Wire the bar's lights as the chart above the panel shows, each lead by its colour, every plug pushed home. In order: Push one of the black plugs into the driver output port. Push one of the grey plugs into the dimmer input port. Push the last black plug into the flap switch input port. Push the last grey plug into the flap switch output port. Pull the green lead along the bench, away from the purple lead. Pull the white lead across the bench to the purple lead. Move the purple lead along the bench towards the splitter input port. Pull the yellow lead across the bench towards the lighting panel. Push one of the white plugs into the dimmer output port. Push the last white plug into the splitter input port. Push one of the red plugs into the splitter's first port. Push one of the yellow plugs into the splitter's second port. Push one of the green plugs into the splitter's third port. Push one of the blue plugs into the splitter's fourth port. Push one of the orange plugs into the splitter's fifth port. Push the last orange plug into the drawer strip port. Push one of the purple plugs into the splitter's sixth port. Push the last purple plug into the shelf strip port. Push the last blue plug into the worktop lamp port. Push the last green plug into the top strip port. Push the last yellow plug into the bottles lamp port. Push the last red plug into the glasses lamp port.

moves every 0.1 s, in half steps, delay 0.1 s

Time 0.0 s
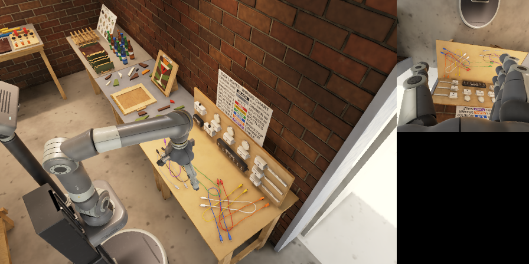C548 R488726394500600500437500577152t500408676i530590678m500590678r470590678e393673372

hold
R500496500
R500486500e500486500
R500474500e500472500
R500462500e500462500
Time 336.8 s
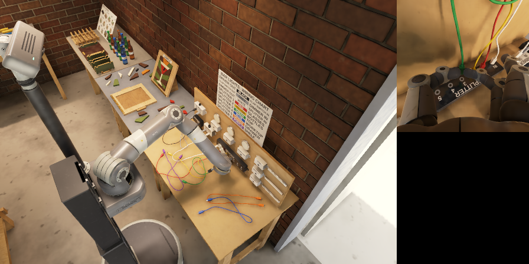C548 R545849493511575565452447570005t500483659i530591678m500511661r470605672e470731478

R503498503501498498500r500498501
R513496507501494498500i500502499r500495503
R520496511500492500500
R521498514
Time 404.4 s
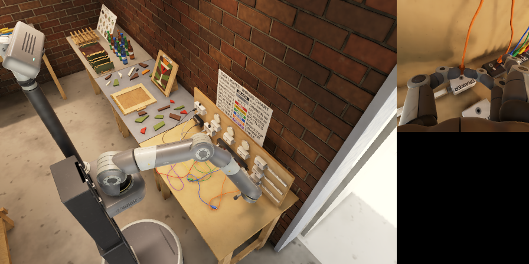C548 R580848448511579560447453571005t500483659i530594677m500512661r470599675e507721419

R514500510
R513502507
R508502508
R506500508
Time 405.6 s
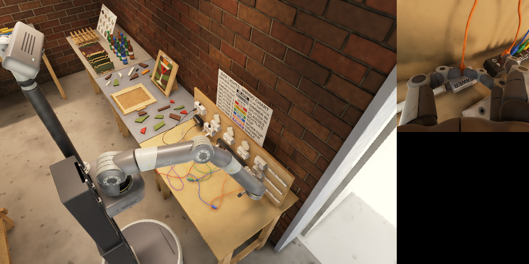C548 R585849452511579560447453571005t500483658i530594677m500512660r470595676e508725420

R517498515
R519498515
R515498514
hold
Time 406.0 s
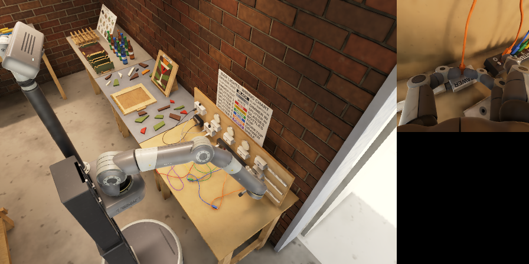C548 R586849452511579560448453571005t500483658i530594677m500512660r470595676e508726420

hold
hold
hold
Rt500516490m500476484
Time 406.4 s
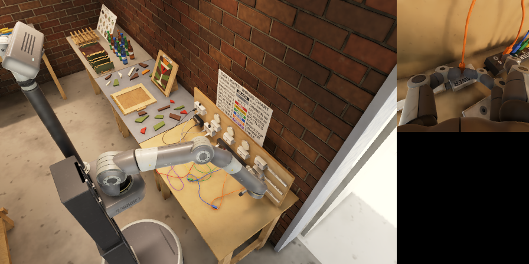C548 R587848453511579560448453571005t500483658i530594677m500512660r470595676e508726420

R504500507t500508495m500487493
R501500504t500499500m500499500
Rt500498500m500502500
R499498502t500497500m500503500
R489486487t500496500m500505500
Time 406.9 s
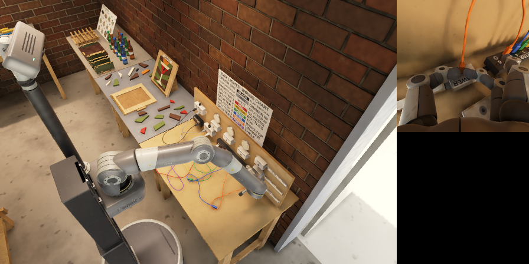C548 R587848453511579560447453571008t500482658i530594677m500513660r470595676e508726420

R474472473500498500500t500492500i500510495m500510500r500510495
R455460476498494499500t500494500i500519490r500517491
R435458489498488499500i500519489r500517490
R414464521497478497500t500499500i500515490r500516489
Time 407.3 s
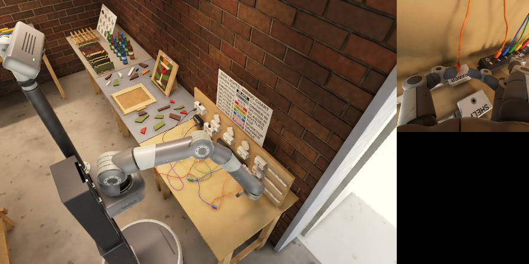C548 R578841449510579560444454569023t500475658i530611668m500522660r470610668e506713421

R398474550493470496500i500511491r500514490
R393482563493466494500i500510492r500510492
R390486566493466494500r500506495
R388492564493466494500
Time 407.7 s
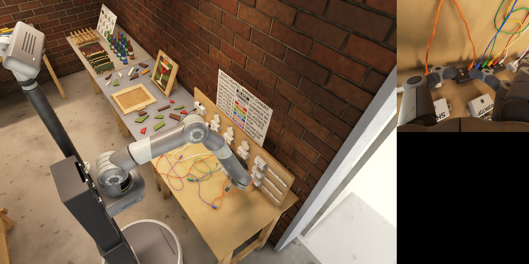C548 R555836461500582558427461556024t500475658i530624658m500523660r470623658e498699432

R388496564493464494500i500501499
R388502564493464494500
R388504564496464493500
R387504561498464493500i500502498
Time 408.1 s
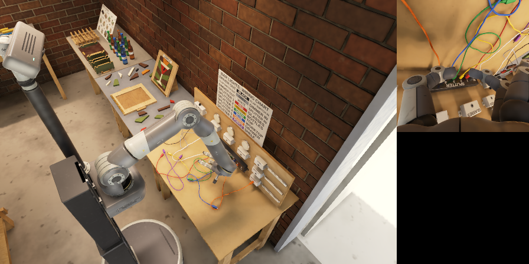C548 R530836475491584553412468536024t500475658i530623659m500523660r470625657e489691444

R387504561496464493500
R389504562496464491500
R388504564498464491500
R389504562500466492500
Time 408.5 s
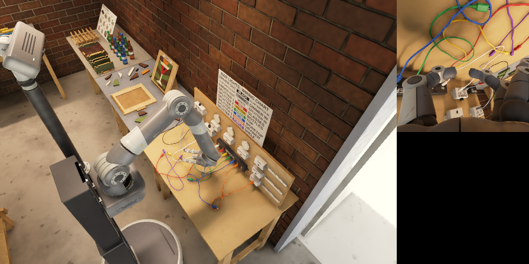C548 R505837488483586548404475511024t500475658i530623659m500523660r470625657e478686455

R387504560500466492500e441488551
R389504560500464492500
R388504564501464490500
R391508561501468490500
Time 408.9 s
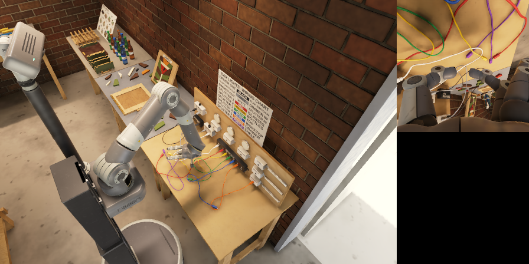C548 R480838502477588543403482485024t500475658i530623659m500523660r470625657e465684465

R394514557502470492500
R402522553502472494500
R409532549502476494500
R418540545502482494500
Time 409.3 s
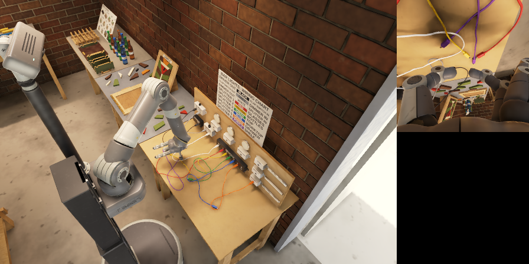C548 R458843514474589538407488464024t500475658i530623659m500523660r470625657e455686474

R427542541503486497500e463538540
R445538529502490499500
R460530520501492498500
R480516511
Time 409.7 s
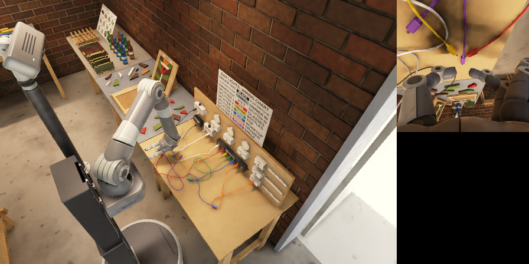C548 R445852521472589537411490456024t500475658i530623659m500523660r470625657e448693481

R493504502
hold
hold
hold
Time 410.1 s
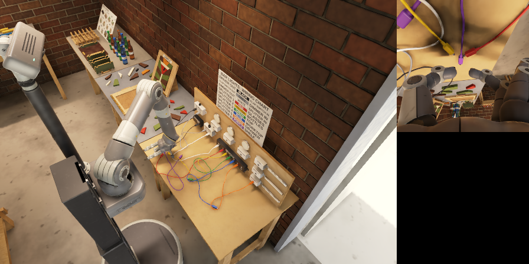C548 R444852521472589537411491456024t500475658i530623659m500523660r470625657e447694482

R495512513502504501500
R490524524502506501500
R489532528500506500500
R490534524500506500500
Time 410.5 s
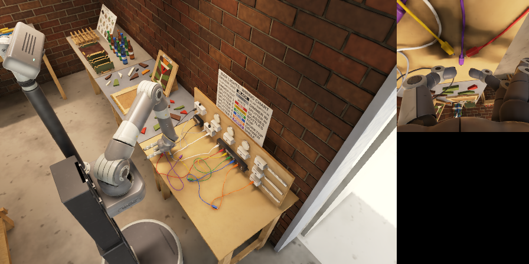C548 R443857525474589538409490459024t500475658i530623659m500523660r470625657e447698484

R493532513
R500526500
R505516487
R509506482
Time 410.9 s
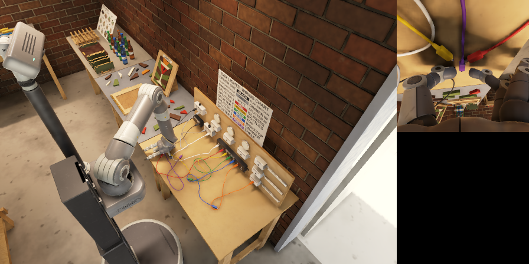C548 R442862526474589538409490460024t500475658i530623659m500523660r470625657e447704486

R505502487
hold
hold
Rt500505500i500502498m500495500
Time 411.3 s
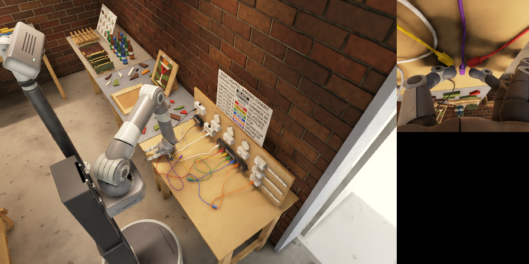C548 R443863524474589539409491460024t500475658i530623659m500523660r470625657e448704486

hold
Rt500505500m500495500
Rt500504500i500502498m500495500
Rt500503500m500495500
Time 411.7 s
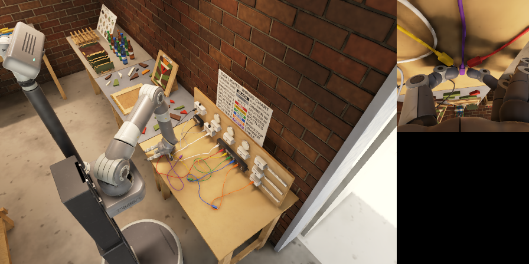C548 R443863524474589539409491460013t500480658i530622659m500517660r470625657e448704486

Rt500504500m500495500
Rt500504499m500494499
Rt500502498m500495497
Rt500507494i500499500m500486491r500495504
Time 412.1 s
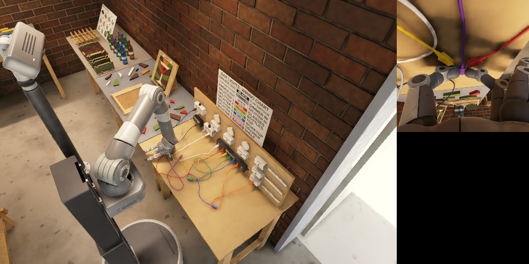C548 R443863524474589539409491460007t500482659i530622660m500513661r470625657e448704486

Rt500513491i500496503m500478485r500493506
Rt500515491i500493505m500477485r500493506
Rt500516491i500494504m500476485r500492506
Rt500516490i500496503r500492506
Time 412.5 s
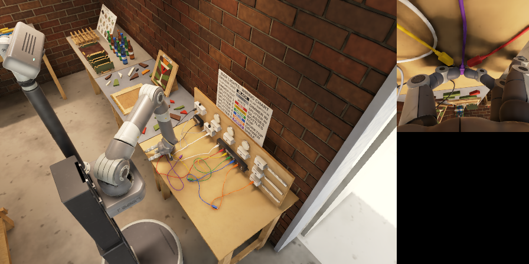C548 R443862524474589538409490460006t500483658i530612667m500512659r470617664e448704486

Ri500497502r500492506
Ri500497502m500476484r500492505
R501498502r500492505
R501482504r500493504
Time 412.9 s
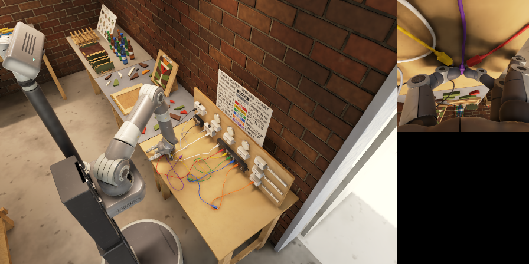C548 R443862524474589538409490460005t500483658i530610669m500512660r470606671e448703485

R498462508r500493504
R493444513502500501500t500515491m500478486r500494503
R487434517501500502500t500512493i500501500m500483490r500494503
R484426529503502505500t500508495m500488493r500494503
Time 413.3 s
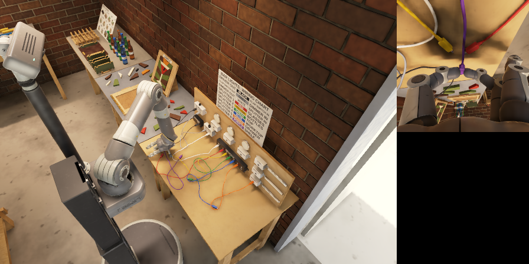C548 R441851527473588539409490460005t500483658i530605672m500512660r470599675e446694482

R480418538504502507500t500510494m500485491e486440476
R475412547504502507500t500512493i500499500m500483489
R473410549504502507500t500513492i500498501m500480488r500499500
R475410547506504510500t500514491i500497502m500479486
